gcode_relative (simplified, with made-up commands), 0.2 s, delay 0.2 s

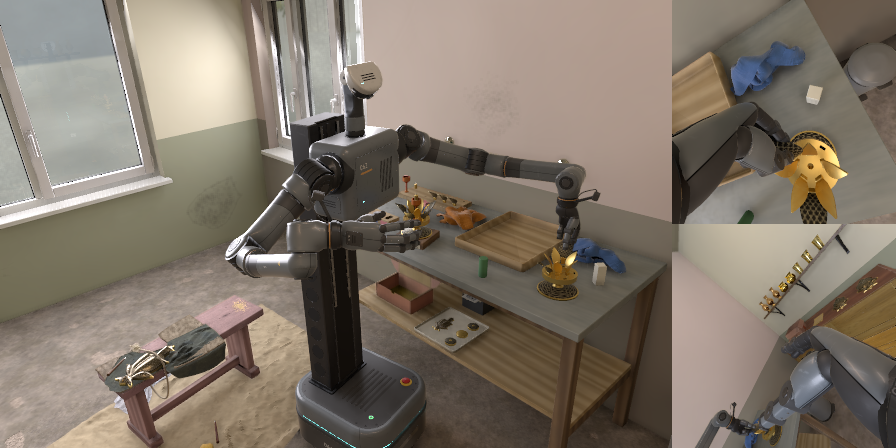R 440 -343 456, 20 98 -6, 98 -20 -2, 96, tips 17 -10 123, 28 100 125, 6 105 125, -18 104 121. L 619 365 136, 4 -62 -78, -1 -78 62, 0, tips 17 -39 123, 24 -53 124, 6 -51 125, -13 -42 57. Base. Camera 1044 -1224 933, -61 68 -41, 76 65 -7

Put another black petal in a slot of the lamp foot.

T2 G91 G1 X0.3 Y2.2 Z-2.2 A-0.3 B-0.4 C-0.5 S0.3
